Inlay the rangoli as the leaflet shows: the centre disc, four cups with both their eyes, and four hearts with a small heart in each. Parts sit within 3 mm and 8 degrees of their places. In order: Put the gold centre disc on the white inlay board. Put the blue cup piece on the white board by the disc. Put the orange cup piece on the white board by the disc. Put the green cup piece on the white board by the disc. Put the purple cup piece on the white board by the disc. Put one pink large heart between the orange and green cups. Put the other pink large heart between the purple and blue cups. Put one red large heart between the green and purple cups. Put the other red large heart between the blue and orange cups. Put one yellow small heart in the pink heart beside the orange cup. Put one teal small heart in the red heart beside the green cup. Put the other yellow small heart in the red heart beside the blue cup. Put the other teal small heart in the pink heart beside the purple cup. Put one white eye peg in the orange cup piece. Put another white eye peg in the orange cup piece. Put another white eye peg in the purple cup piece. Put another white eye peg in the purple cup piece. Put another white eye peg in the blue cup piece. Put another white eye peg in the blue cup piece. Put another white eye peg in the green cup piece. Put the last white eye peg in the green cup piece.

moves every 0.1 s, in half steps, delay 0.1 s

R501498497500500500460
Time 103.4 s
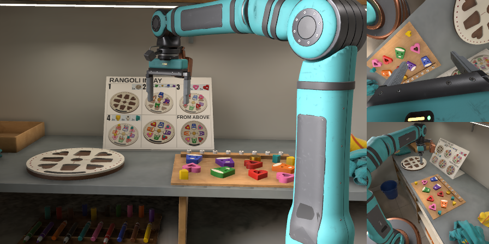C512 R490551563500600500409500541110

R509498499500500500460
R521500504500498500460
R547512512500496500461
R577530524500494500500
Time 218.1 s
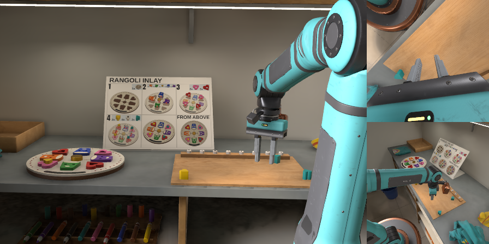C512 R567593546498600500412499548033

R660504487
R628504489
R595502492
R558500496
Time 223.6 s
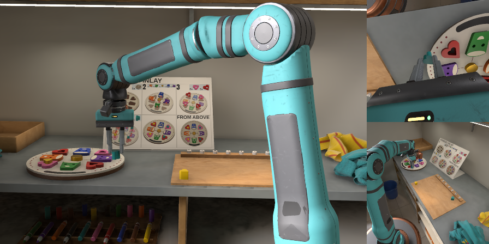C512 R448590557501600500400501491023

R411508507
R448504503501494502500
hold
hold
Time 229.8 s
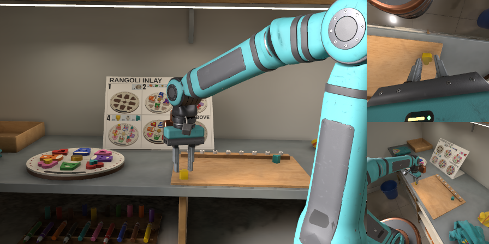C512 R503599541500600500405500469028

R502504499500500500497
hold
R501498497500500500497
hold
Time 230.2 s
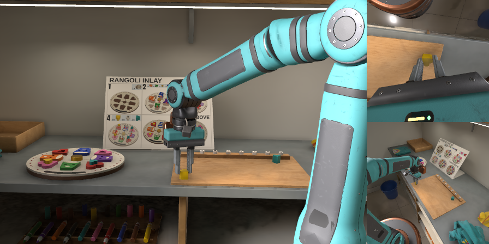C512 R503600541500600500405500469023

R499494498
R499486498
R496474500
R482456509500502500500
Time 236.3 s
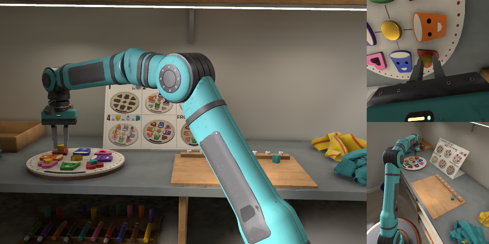C512 R398596594500600500401500487023

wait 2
R502502499
R502506499
R502510499
R501510497
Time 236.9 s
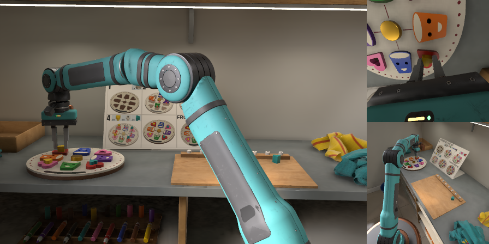C512 R398597594500600500401500487023

R501508497
R501504497500500500508
hold
hold
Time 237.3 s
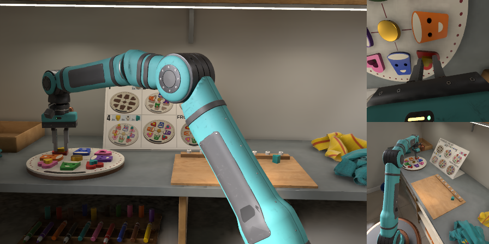C512 R398598594500600500401500487023

hold
R501494497
R501488497
R501478497
R505468497
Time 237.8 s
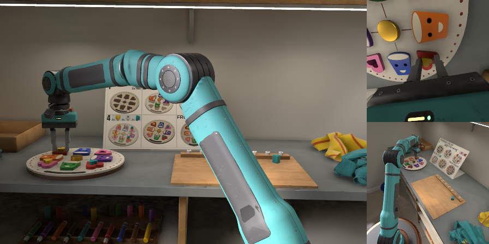C512 R398598594500600500401500487031

R515464498500498500500
R542468496
R573476494500494500500
R614484493500492500500
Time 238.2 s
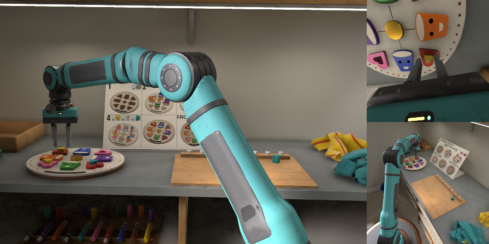C512 R401594594500600500401500486031

R648488491500490500500
R672494491500490500500
R684496488500490500500
R688496488500488500500
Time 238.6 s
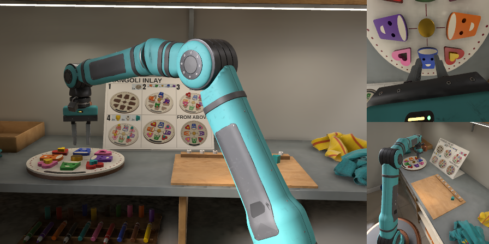C512 R419592593500600500402500482031

R690496487500488500500
R688496488502488499500
R689498490502488499500
R689498490501488497500
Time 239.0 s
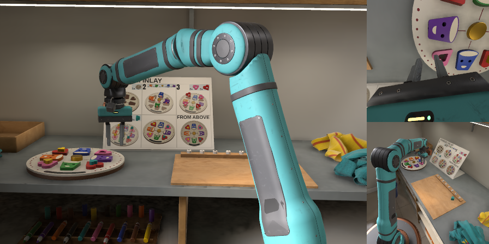C512 R452592591499600500403499475031

R691496489501488497500
R691496489499488498500
R691496489500488500500
R689496490500488500500
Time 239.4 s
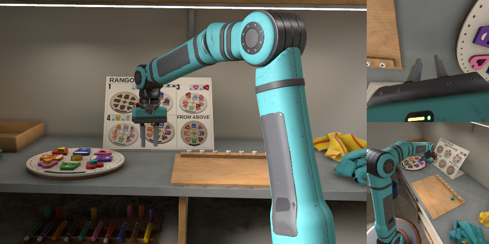C512 R481592590499600500405499469031

R689496490502488499500
R689496490501488497500
R689496490501488497500
R691498489501488497500
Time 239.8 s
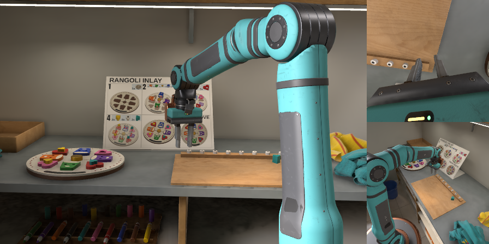C512 R510592589499600500407499463031

R691498489501488497500
R691496489501488497500
R689496490501488497500
R690498491501488497500
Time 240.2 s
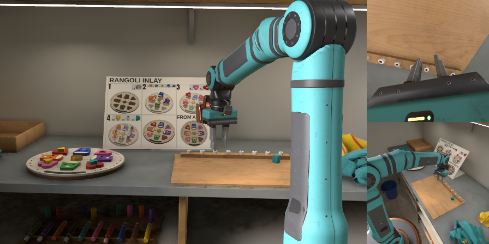C512 R536593588499600500410499457031

R688500491501488497500
R679502491501490497500
R660502491499490498500
R624502494
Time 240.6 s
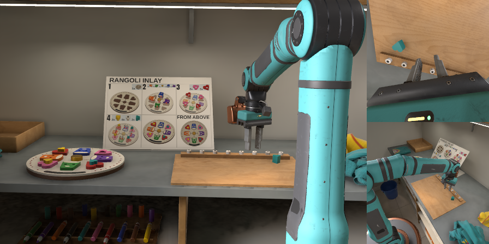C512 R565593586499600500412499452031

R587502495499494498500
R550500498
hold
hold
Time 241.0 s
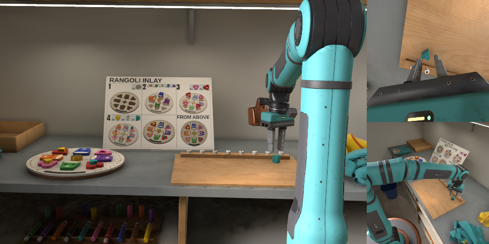C512 R581594585499600500414499449031

hold
hold
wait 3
R501506497
R501516497502502499500
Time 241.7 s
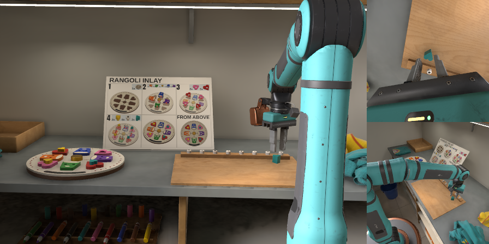C512 R582594586500600500414500448031

R501526497
R499530498
R499524498
R499518498500500500497
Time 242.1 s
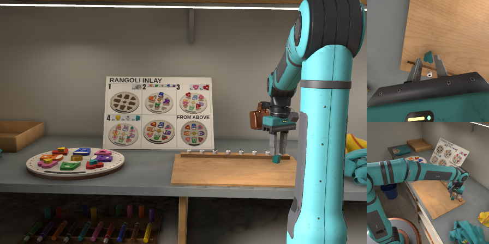C512 R582598586500600500414500449031

R501508497501500502496
hold
R501500497500500500497
R501498497500500500500
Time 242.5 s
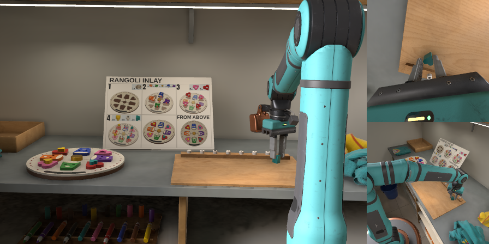C512 R582600586500600500414500449024

R499498498500500500497
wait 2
R502496499
R501486497
R496472498
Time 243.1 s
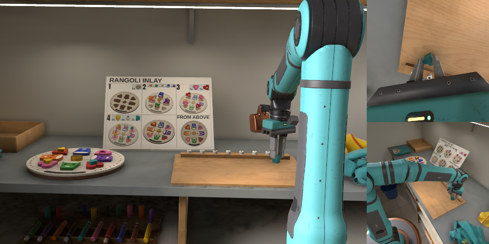C512 R582600586500600500414500449023

R478456499500504500500
R454444502500506500500
R414446504500512500500
R379456504500516500500
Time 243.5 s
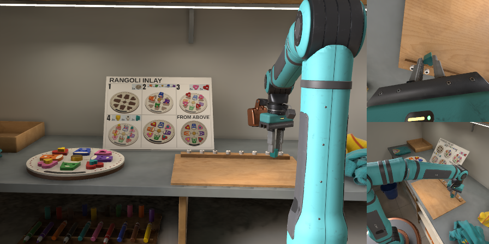C512 R578593586500600500413500451023

R347470505500522500500
R326484505500524500500
R317492506500526500500
R313496506501526502500
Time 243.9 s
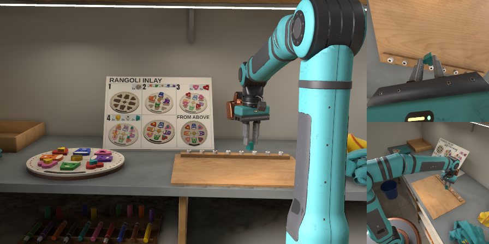C512 R552589587501600500407501462023

R313498506499526503500
R311498507499526503500
R311498507499526503500
R311500507501526502500
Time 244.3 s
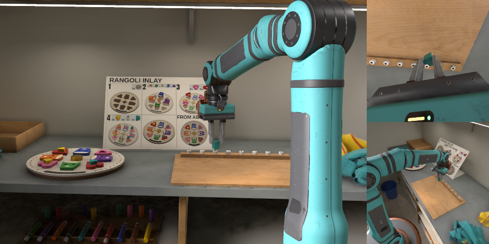C512 R527589589501600500403501474023

R312498505501526502500
R312498505501526502500
R311498507499526503500
R311498507499526503500
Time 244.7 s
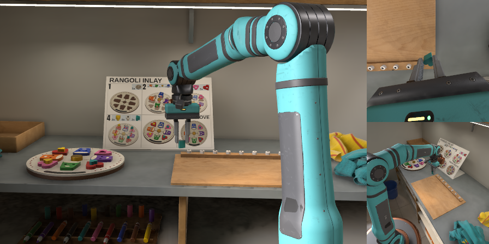C512 R494589590501600500401501489023

R311500507499526503500
R311500507501526502500
R311502507501526502500
R313506506501526502500
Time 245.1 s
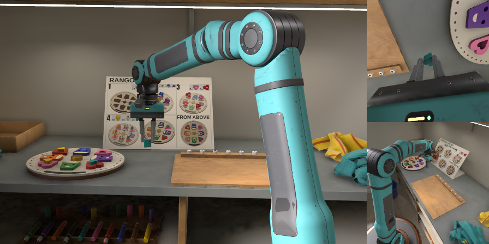C512 R469589591501600500400501502023

R326510505499524503500
R345512506499522503500
R381510503499518503500
R415506502501512502500
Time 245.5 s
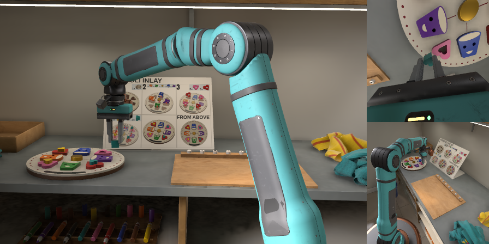C512 R440591592500600500401500516023

R453502500
R478500499
R493498500500502500500
hold
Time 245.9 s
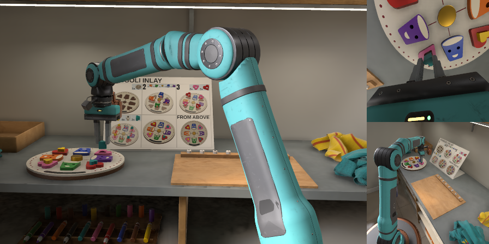C512 R434591593500600500402500518023

hold
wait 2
R502502496
R502508496500498500500
R502514496
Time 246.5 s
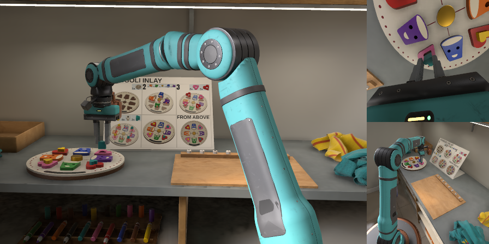C512 R434591593500600500402500519023

R501514497
R501514497
R501512497
R501508497
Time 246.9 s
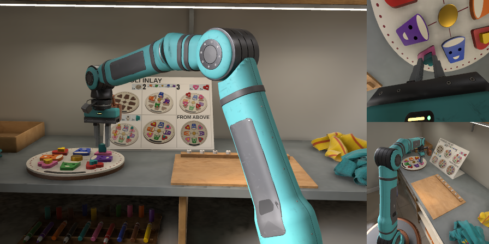C512 R434594593500600500402500518023

hold
hold
hold
R501504497
R501508497
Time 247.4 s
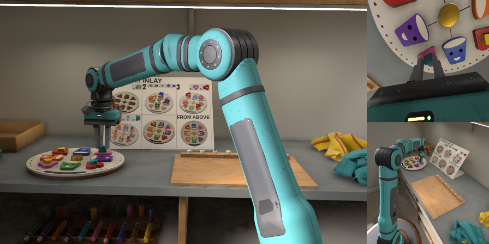C512 R434595593500600500402500518023

R501514497
R501512497
R501508497
R502504499501500502508
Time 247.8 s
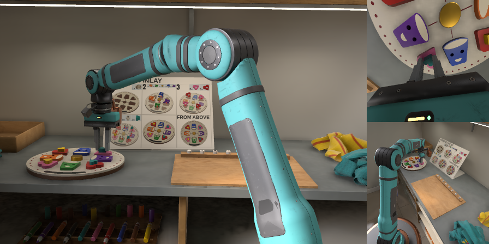C512 R434598592500600500402500518023

hold
hold
R501496497500500500500
hold
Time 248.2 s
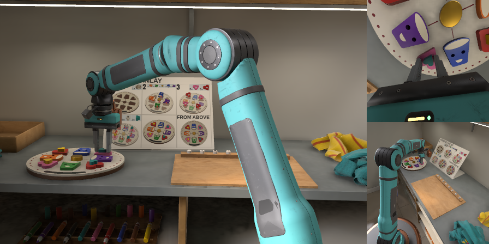C512 R434598593500600500402500518031

R501488497
R501480497
R503470498
R513464499500500500497
R536470502
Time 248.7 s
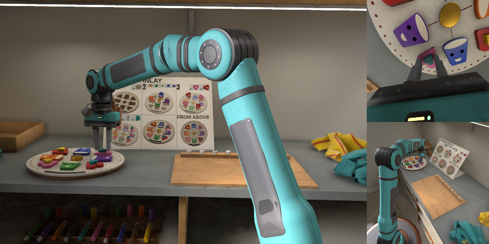C512 R434596592500600500402500518031

R564476506500502500497
R601486510
R633490512500504500500
R655494515500504500500
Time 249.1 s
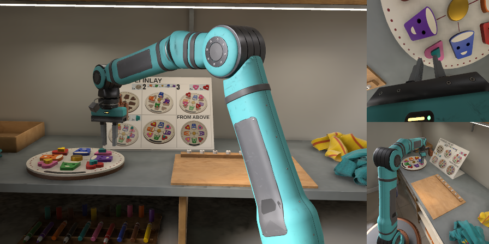C512 R444593594500600500402500519025

R667496515
R671496517502504499500
R672498516502504499500
R672498516502504499500
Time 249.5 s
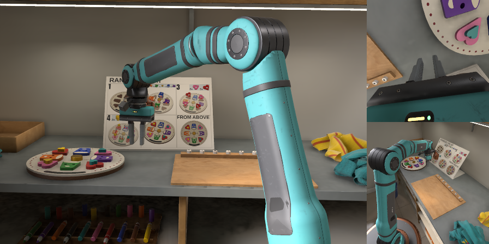C512 R469592597499600500402499521025

R671502517502504499500
R661504516499504498500
R644506515501504497500
R611506511
